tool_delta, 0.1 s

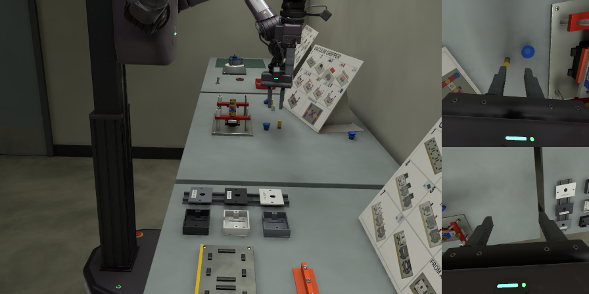R 194 235 1238, 0 100 0, -12 0 -99, 79. L 211 447 1612, 0 100 1, -97 0 25, 30. Base. Camera 1390, 1 36 93, 100 -2 0

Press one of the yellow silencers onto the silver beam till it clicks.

R500500500 L491484511501502501500 B500500500
